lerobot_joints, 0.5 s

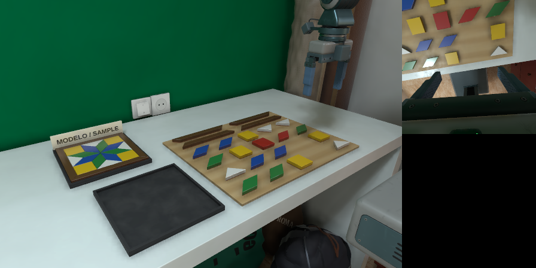R joints 6 12 -5 125 2 42 -8, 434 -72 212, 0 0 -100, -8 -100 0, 110. Torso joints 479. Base. Camera 13 617 418, 75 -52 -42, -57 -82 0
{"j1.pos": 6.2, "j2.pos": 12.3, "j3.pos": -5.3, "j4.pos": 125.4, "j5.pos": 1.6, "j6.pos": 42.4, "j7.pos": -7.7, "grip.pos": 100, "t1.pos": 479.3, "forward.pos": 0.0, "left.pos": 0.0, "turn_left.pos": 0.0}

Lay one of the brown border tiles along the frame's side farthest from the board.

{"j1.pos": 0.6, "j2.pos": 28.2, "j3.pos": -10.9, "j4.pos": 108.1, "j5.pos": 6.7, "j6.pos": 44.6, "j7.pos": 21.9, "grip.pos": 64, "t1.pos": 479.3, "forward.pos": 0.0, "left.pos": 0.0, "turn_left.pos": 0.0}
